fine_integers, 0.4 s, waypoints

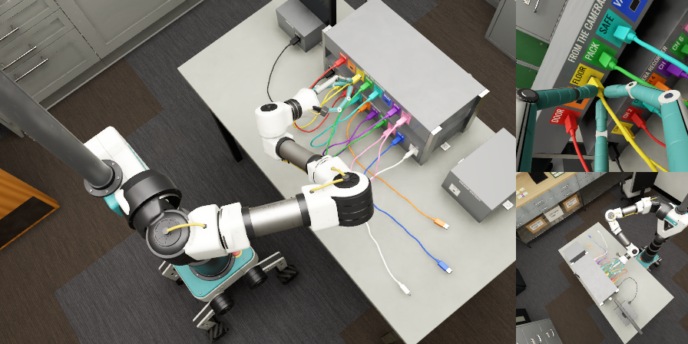R 666 -47 171, 92 -3 -38, -38 1 -92, 9, tips 0 -12 198, 8 5 198, -10 5 198. Base. Camera 144 -611 1428, 11 38 -92, 79 -60 -15
66618,-4720,17120,-14763,15156,-10148,917,0,-1243,19823,838,476,19752,-963,508,19782,0,0,0

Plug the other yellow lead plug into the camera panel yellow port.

66512,-4646,17093,-14671,14890,-10254,813,0,-1059,19940,768,491,19918,-830,497,19950,-19,3,0
